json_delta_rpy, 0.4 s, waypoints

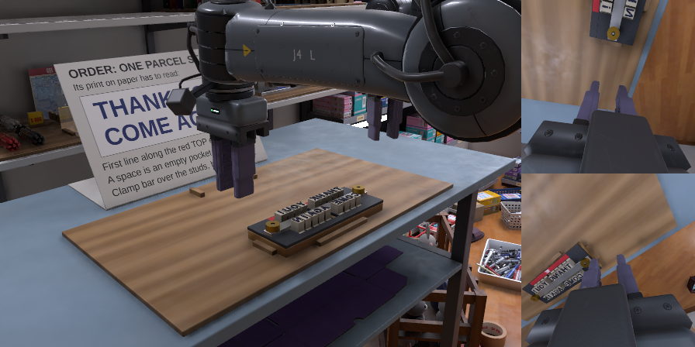R 225 -192 935, 0 0 -100, -49 -87 0, 28. L 231 171 935, 0 0 -100, -100 3 0, 28. Base. Camera -245 574 1177, 68 -65 -34, -70 -72 -3

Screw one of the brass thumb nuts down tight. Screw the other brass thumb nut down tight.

{"done": true}
